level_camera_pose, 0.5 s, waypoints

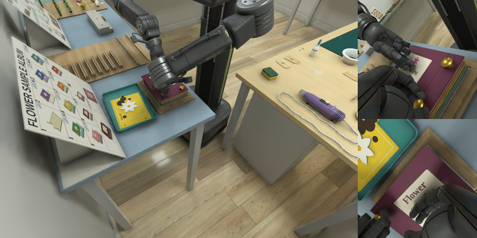R -55 482 629, 49 22 -84, -11 98 19, 18, tips 13 24 104, 20 55 105, 5 55 105, -8 34 56, -18 33 50. L -51 509 543, 0 100 0, 22 0 -98, 11, tips 14 -30 104, 20 -52 104, 5 -54 104, -8 -36 47, -18 -35 43. Base. Camera 1368, 1 77 64, 100 -1 0
R486621407549522416489598519018t500500500i500500500m500500500r500500500l500500500 L487627386500600500522500402011t500500500i500500500m500500500r500500500l500500500 B500500500

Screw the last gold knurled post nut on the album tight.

R486622407549521415489598518022m500509501 L487627386500600501511501401018t500504500i500496500m500496500
